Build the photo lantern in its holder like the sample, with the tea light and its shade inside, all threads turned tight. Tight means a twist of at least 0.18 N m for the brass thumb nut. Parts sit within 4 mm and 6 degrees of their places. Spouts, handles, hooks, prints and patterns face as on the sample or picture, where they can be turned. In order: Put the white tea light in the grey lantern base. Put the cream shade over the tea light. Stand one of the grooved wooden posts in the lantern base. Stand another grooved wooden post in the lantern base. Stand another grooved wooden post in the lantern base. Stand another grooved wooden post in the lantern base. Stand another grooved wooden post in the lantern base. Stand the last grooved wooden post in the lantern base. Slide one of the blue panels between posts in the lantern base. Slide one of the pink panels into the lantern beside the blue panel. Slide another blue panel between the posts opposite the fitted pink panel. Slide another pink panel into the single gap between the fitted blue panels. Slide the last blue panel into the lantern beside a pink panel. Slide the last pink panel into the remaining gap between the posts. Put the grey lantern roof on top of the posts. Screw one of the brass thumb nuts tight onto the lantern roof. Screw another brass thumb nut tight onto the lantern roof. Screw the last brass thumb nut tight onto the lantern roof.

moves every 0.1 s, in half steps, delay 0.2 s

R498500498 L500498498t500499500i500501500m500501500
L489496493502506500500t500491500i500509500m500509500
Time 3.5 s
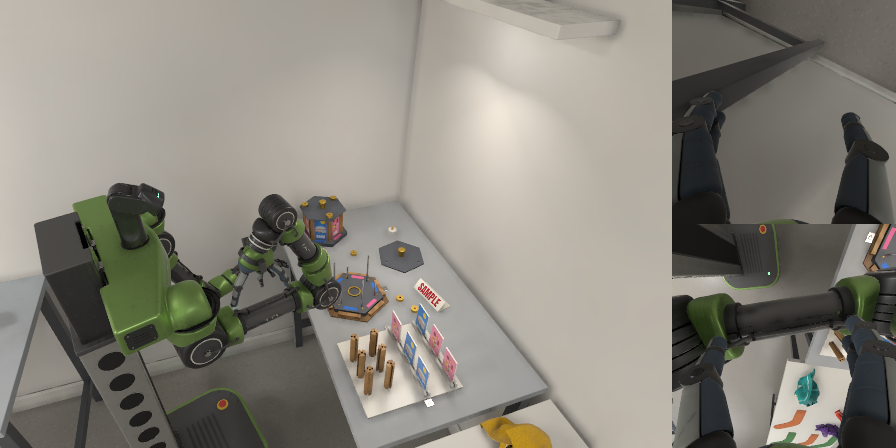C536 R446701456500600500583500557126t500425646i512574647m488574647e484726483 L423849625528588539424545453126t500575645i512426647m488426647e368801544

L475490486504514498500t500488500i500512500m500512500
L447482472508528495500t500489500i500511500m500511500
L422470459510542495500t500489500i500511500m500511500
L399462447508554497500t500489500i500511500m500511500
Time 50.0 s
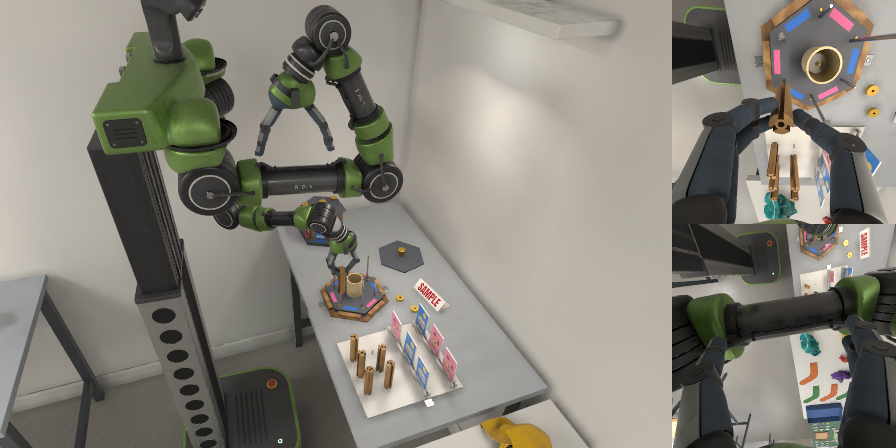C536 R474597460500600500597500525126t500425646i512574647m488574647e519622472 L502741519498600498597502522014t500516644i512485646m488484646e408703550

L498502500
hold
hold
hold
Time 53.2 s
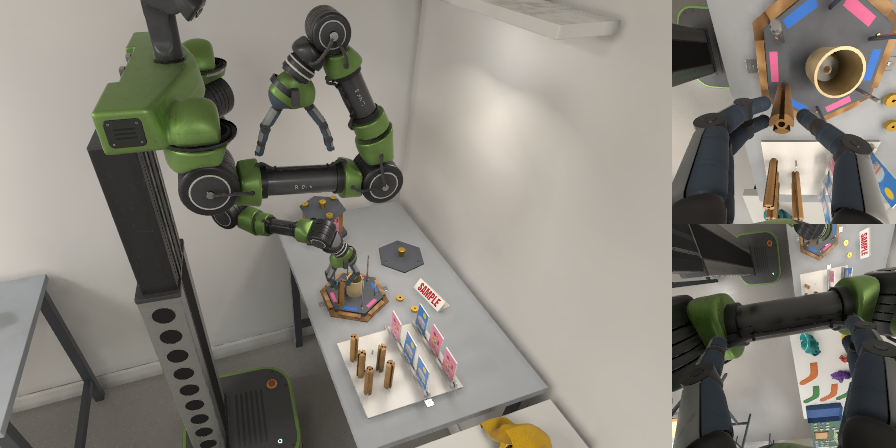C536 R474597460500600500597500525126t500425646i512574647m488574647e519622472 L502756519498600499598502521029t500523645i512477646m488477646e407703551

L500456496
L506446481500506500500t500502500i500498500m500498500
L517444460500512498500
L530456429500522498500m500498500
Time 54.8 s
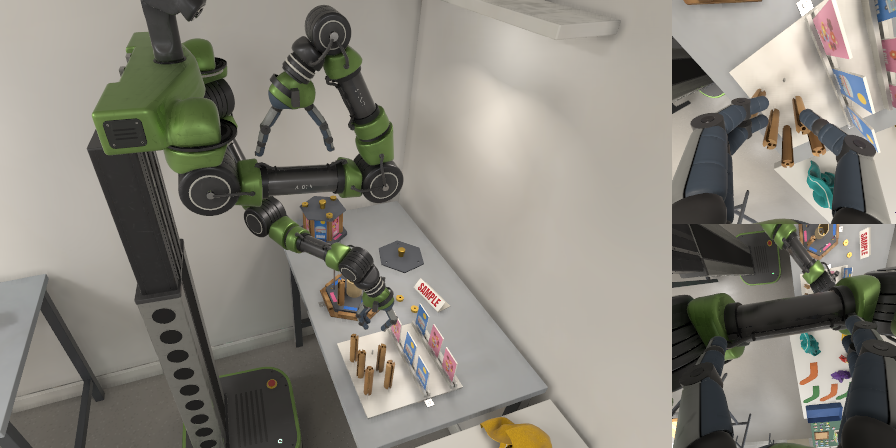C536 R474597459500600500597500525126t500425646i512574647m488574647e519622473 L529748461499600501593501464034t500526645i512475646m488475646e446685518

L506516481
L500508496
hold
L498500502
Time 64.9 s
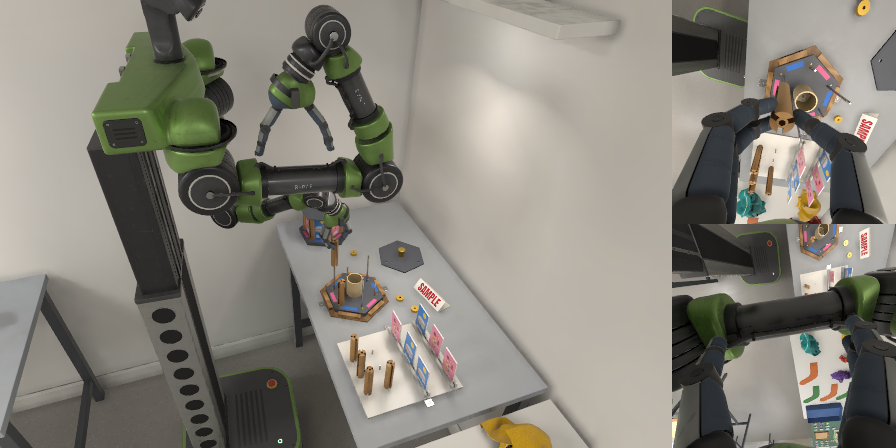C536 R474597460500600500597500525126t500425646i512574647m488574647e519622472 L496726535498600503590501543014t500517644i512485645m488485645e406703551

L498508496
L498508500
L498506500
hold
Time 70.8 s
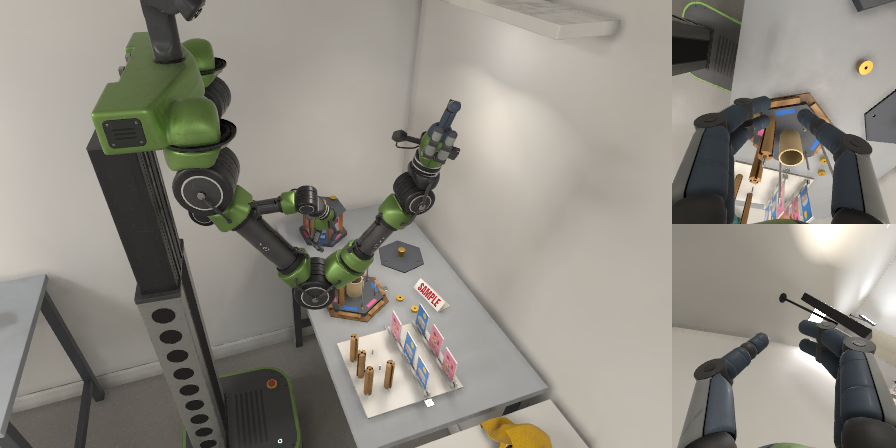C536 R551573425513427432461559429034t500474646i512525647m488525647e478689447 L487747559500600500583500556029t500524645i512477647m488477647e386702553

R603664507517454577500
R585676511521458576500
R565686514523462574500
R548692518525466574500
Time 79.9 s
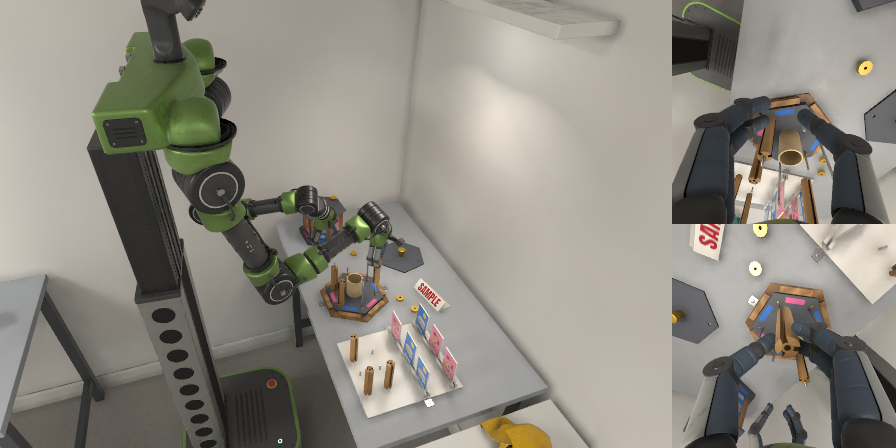C536 R532737528500600500453500412014t500485644i512516646m488516646e455698464 L487747559500600500583500556029t500524645i512477647m488477647e387702554

hold
hold
hold
hold
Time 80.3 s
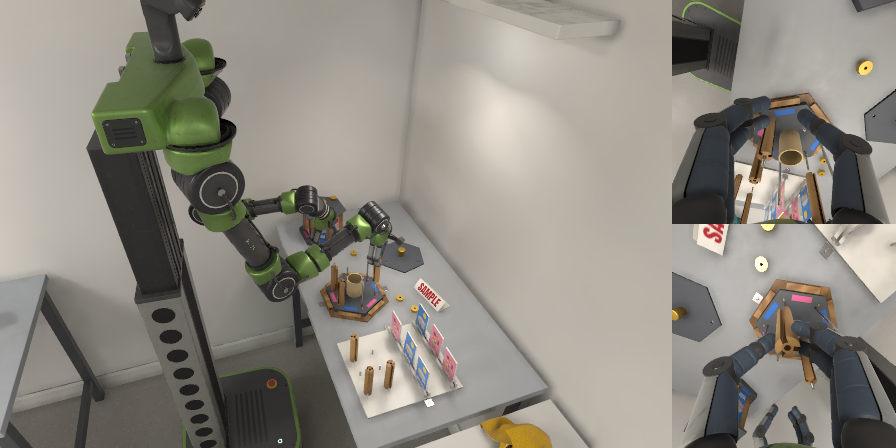C536 R532738529500600500454500411014t500485644i512516646m488516646e455697464 L487747559500600500583500556029t500524645i512477647m488477647e387702553

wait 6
R498502500
R498504500498498500500
R498508500496496500500
R498508500496496500500
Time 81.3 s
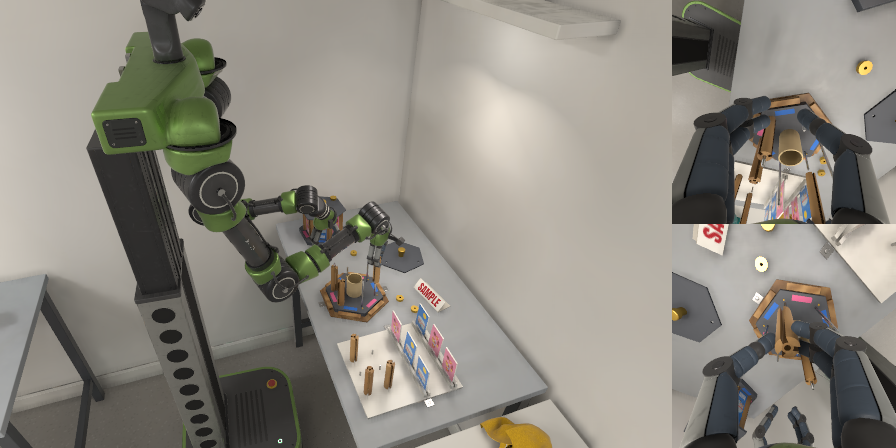C536 R532739529500600500454500411014t500485644i512516646m488516646e455697464 L487747559500600500583500556029t500524645i512477647m488477647e387702553

R498510500
R498510498498498500500
R498510498
R498510498
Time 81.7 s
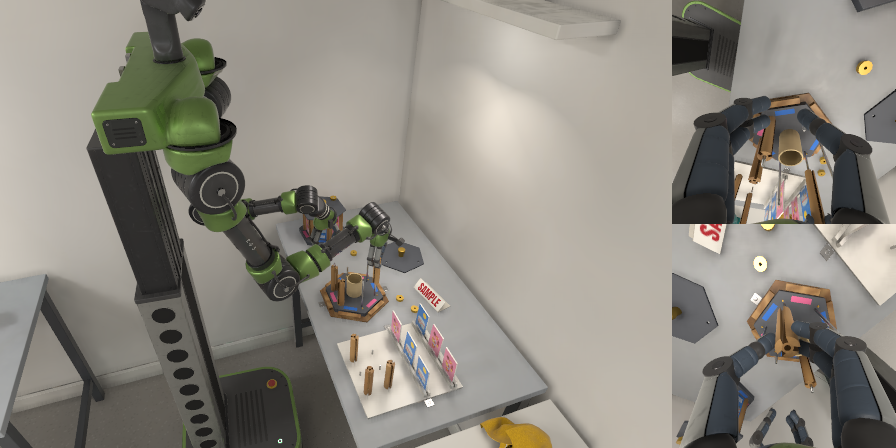C536 R532740530499600498456498410014t500485644i512516646m488516646e456697465 L487747559500600500583500556029t500524645i512477647m488477647e387702553

R498508500
R498508498t500517493
hold
R498502498
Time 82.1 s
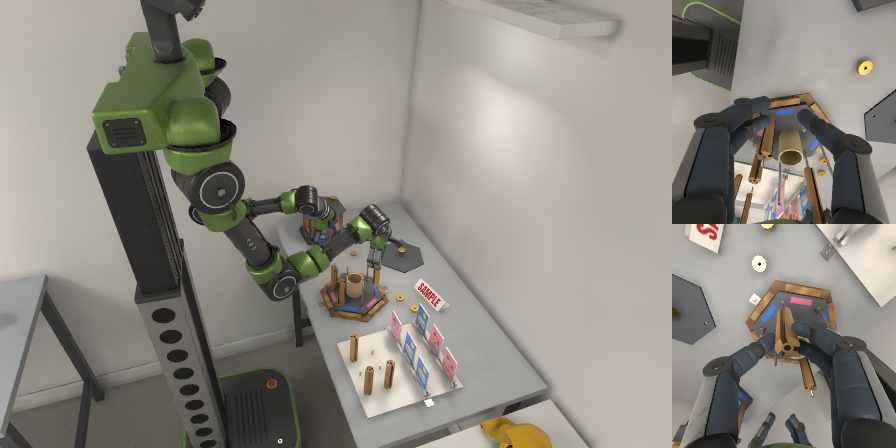C536 R533742530499600498456498410014t500485644i512516646m488516646e456697465 L487747559500600500583500556029t500524645i512477647m488477647e387702553

hold
hold
R498512498
R496526498
R496548498
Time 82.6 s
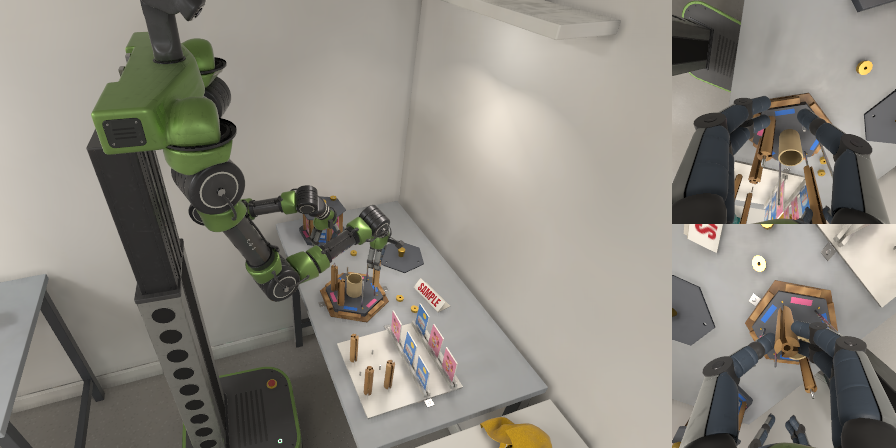C536 R533743530499600498456498410014t500484644i512516646m488516646e455697465 L487747559500600500583500556029t500524645i512477647m488477647e387702553

R496560500498500500500
R498558500
R498548498
R498530498
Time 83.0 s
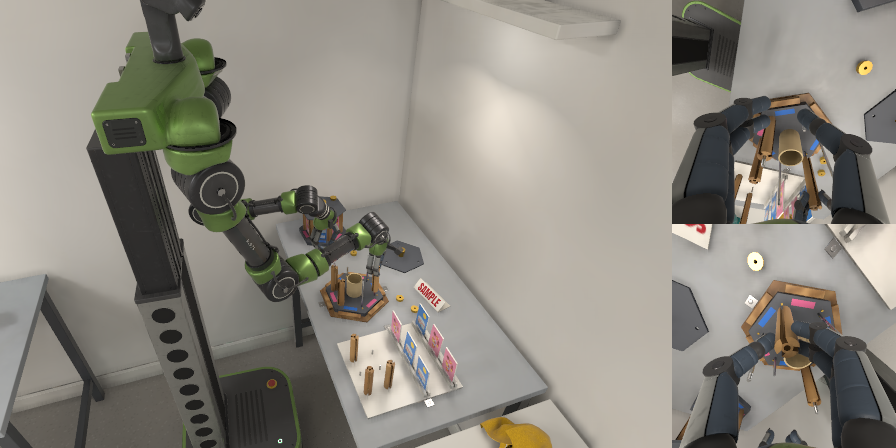C536 R532752530499600497456497410014t500484644i512516646m488516646e455697464 L487747559500600500583500556029t500524645i512477647m488477647e387702553

R498518498
R498506498
hold
hold
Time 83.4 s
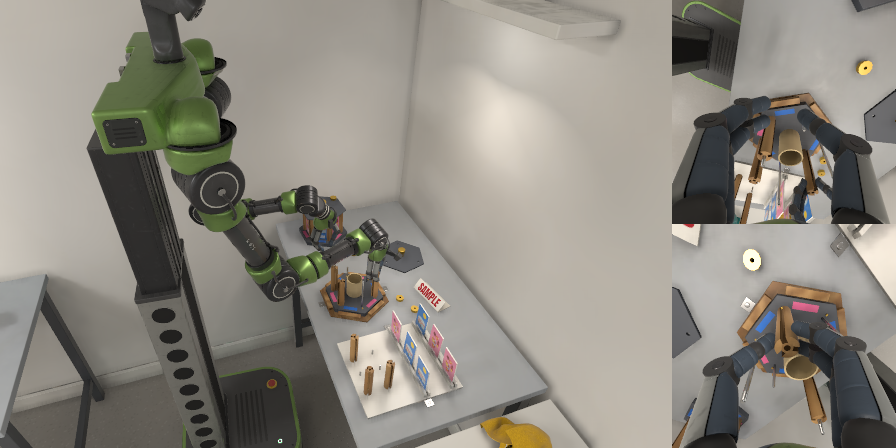C536 R532756530499600497456497410014t500484644i512516646m488516646e455697464 L487747559500600500583500556029t500524645i512477647m488477647e387702553

Rt500509497i500491497m500491497
Rt500501500i500499500m500499500
Rt500499500i500501500m500502500
Rt500498500i500503500m500503500
Rt500497500i500504500m500504500
Rt500497500
hold
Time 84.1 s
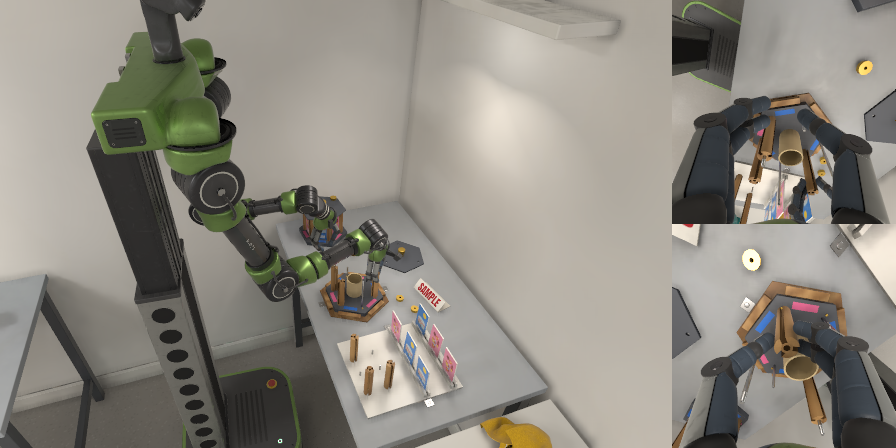C536 R532757530499600497456497410021t500481645i512519646m488519646e455697464 L487747559500600500583500556029t500524645i512477647m488477647e387702553

Rt500497500i500502500m500502500
Rt500497500
hold
Ri500501500m500501500
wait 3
R498494498 L490498505500496500500
R498486498 L479498516500490500500
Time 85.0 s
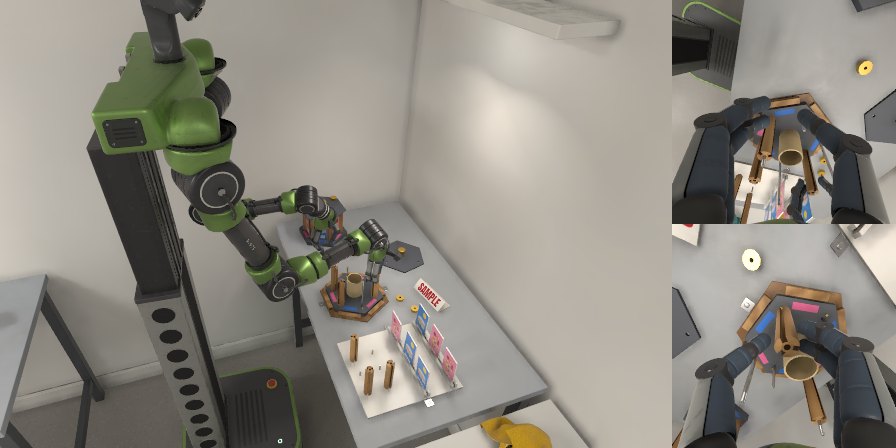C536 R532756530499600497456497410029t500477645i512523646m488523646e455697464 L487747559500600500583500556029t500524645i512477647m488477647e387702553

R498472496 L457498536502482500500
R495452490 L431500558502472500500
R490440473500504500500t500497500i500502500m500502500 L412500576500464500500
R481436445502508500500 L401498585500460500500
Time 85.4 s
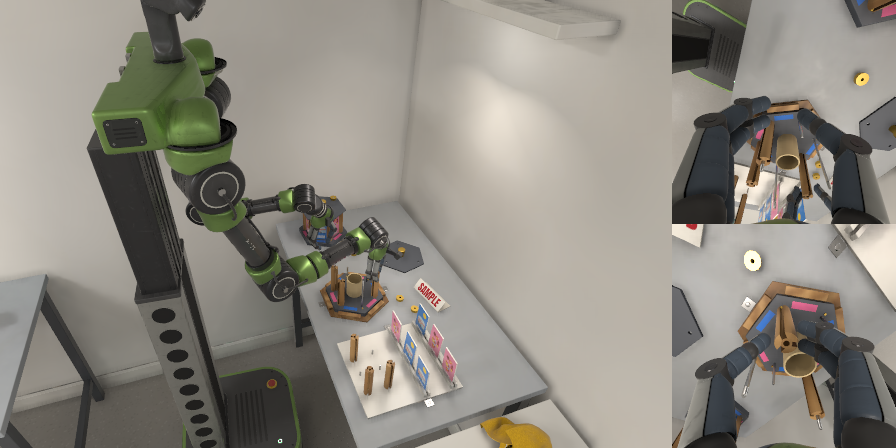C536 R532753529499600497456497410029t500477645i512523646m488523646e455698464 L481747564500600500577500563029t500524645i512477647m488477647e381701553

R470450412502510500500 L410498576500462500500
R462472383502512500500 L429498558502470502500
R456492365502514500500 L455498538502480502500
R455508357500516500500
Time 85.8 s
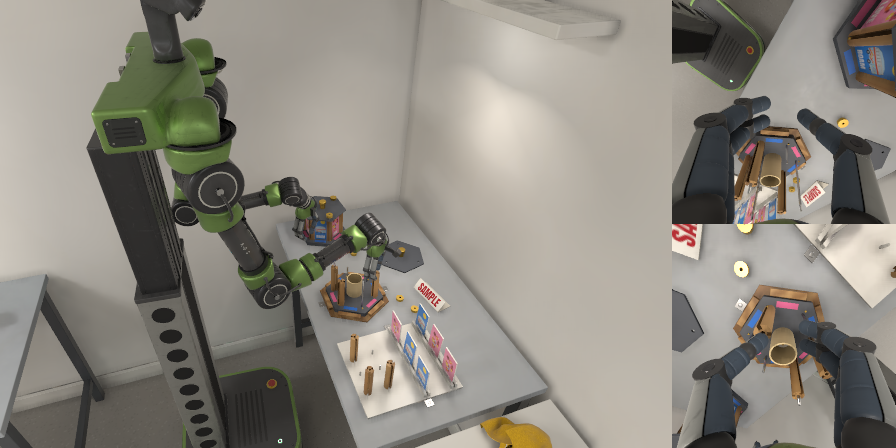C536 R528744517499600498451498413034t500474645i512525646m488524646e447701457 L466747578500600499562500579029t500524645i512477647m488477647e371697546

R453516354500516500500 L491500507502496500500
R453520356500516500500
R453520356500516500500
R451520358500516500500
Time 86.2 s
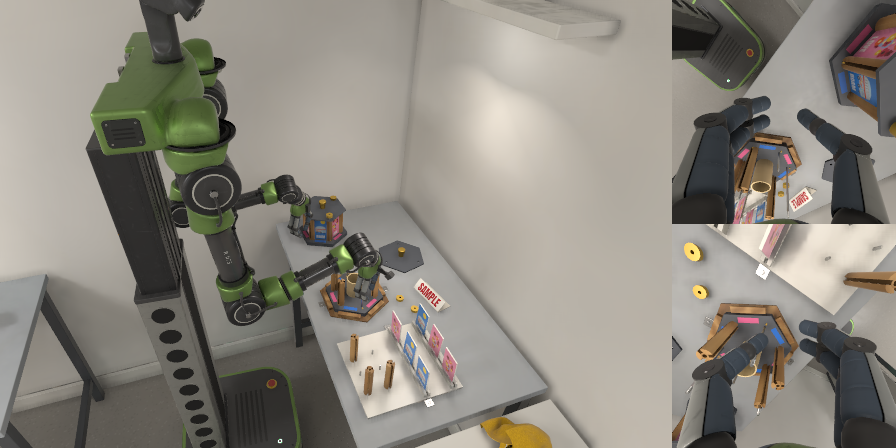C536 R521746492500600499443499418034t500474645i512525646m488525646e431703446 L464747580500600500558500581029t500524645i512477647m488477647e370697544

R456522369500514498500
R462526389500512498500
R473526422500510500500
R484520455 L500498500
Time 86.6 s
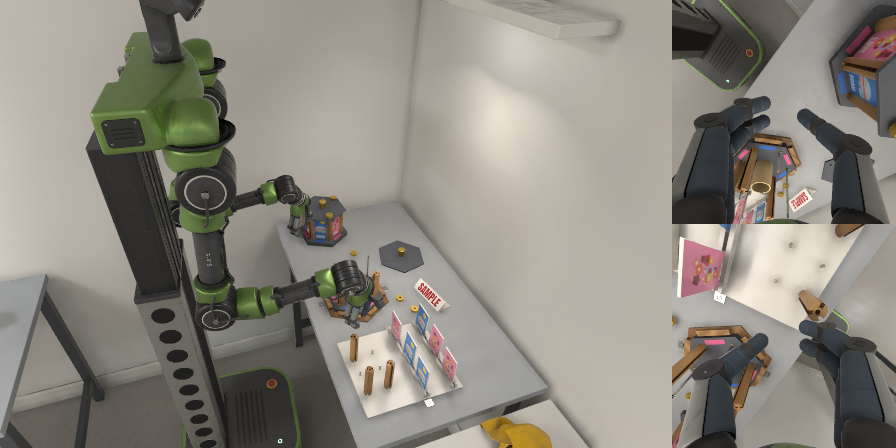C536 R513750469500600500436500423034t500474645i512525647m488525646e417702444 L463747580500600500558500581029t500524645i512477647m488477647e370697544

R492514481
R497506492
hold
hold
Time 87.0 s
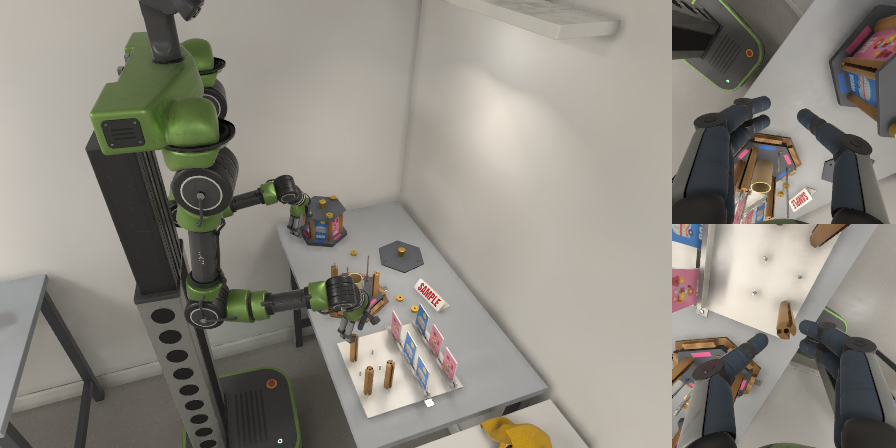C536 R511753464500600501434500425034t500474645i512525647m488525646e414702445 L463747580500600500558500581029t500524645i512477647m488477647e370697545

hold
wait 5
R500510500500500498500
R502522502
R502536502
